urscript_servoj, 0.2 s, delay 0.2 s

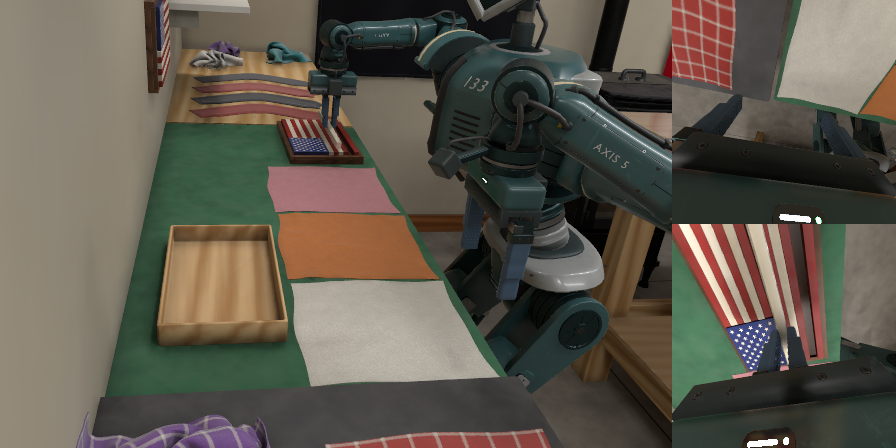R joints 70 109 -69 125 -84 88 -75, 265 -463 74, 0 0 -100, -100 -2 0, 11. L joints 101 108 -69 132 110 -115 28, 219 420 172, 0 0 -100, 0 -100 0, 110. Torso joints 319. Base. Camera 538 1061 535, -18 -89 -43, -98 16 8
servoj([1.2302, 1.9078, -1.2087, 2.1771, -1.4613, 1.5439, -1.3061]) # right
rq_move(230) # right
servoj([1.7612, 1.8856, -1.2035, 2.3037, 1.9161, -2.0056, 0.4848]) # left
rq_move(0) # left
set_torso([0.319])
set_base([0.000, 0.000, 0.0000])

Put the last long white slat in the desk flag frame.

servoj([1.2635, 2.0570, -1.3082, 2.1516, -1.4633, 1.4895, -1.4845]) # right
rq_move(236) # right
servoj([1.7597, 1.8863, -1.2063, 2.3050, 1.9134, -2.0024, 0.4842]) # left
set_torso([0.320])
